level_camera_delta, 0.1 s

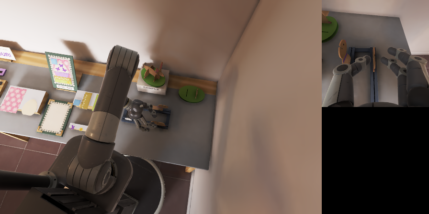R -52 1200 401, 70 68 -24, -26 -7 -96, 26, tips 0 -25 175, 30 42 179, 0 24 178, -30 62 178. Base. Camera 1308, 0 93 37, 100 0 0

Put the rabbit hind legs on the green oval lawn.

R500523498500501501491t500503501i500583479m500496500r500563479 B500500500
